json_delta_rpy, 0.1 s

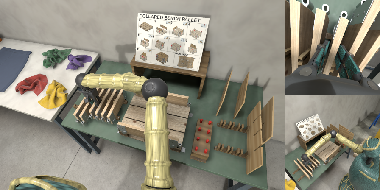R 766 178 110, 1 0 -100, 33 95 0, 31. Base. Camera 87 -257 1062, 60 9 -79, 1 -99 -11

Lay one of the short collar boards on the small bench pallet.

{"arm": {"grip": 0.00}}
